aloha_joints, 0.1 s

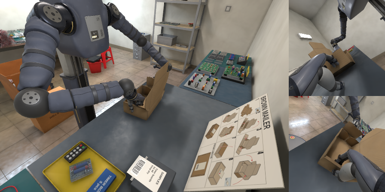R joints 35 48 -62 111 70 -58 -34, 393 -120 48, -1 -6 -100, 10 99 -6, 3, tips 16 36 124, 23 54 124, 7 54 123, -10 43 56, -22 42 51. L joints 32 48 -61 64 152 -80 -120, 427 206 47, -7 -72 -69, 7 69 -72, 55, tips 15 -12 125, 24 -81 125, 6 -82 125, -10 -40 66, -21 -39 60. Torso joints 766. Base. Camera 630 -656 557, -26 77 -58, 94 35 5
[0.567, 0.836, -1.071, 1.109, 2.650, -1.396, -2.101, 0.57, 0.015, -0.012, 0.125, 0.024, -0.081, 0.125, 0.006, -0.082, 0.125, -0.010, -0.040, 0.066, -0.021, -0.039, 0.060, 0.604, 0.842, -1.089, 1.946, 1.228, -1.006, -0.602, 0.03, 0.016, 0.036, 0.124, 0.023, 0.054, 0.124, 0.007, 0.054, 0.123, -0.010, 0.043, 0.056, -0.022, 0.042, 0.051, 0.766, 0.000, 0.000, 0.000]

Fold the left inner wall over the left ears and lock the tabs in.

[0.487, 0.755, -0.940, 1.089, 2.634, -1.449, -2.086, 0.58, 0.015, -0.011, 0.125, 0.024, -0.082, 0.125, 0.006, -0.082, 0.125, -0.010, -0.039, 0.066, -0.021, -0.039, 0.060, 0.603, 0.842, -1.089, 1.945, 1.228, -1.002, -0.602, 0.00, 0.022, 0.068, 0.108, 0.020, 0.037, 0.115, 0.005, 0.038, 0.112, -0.010, 0.043, 0.056, -0.022, 0.042, 0.051, 0.767, 0.000, 0.000, 0.000]
